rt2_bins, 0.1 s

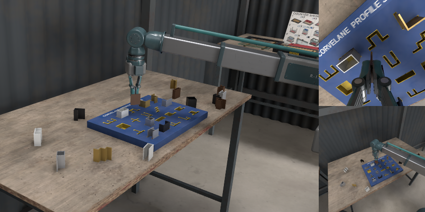R 821 337 961, 0 0 -100, -59 -81 0, 2. Base. Camera -9 1518 1465, 48 -80 -36, -84 -54 6

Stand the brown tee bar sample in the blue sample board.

0 114 144 128 128 128 150 255 128 128 128
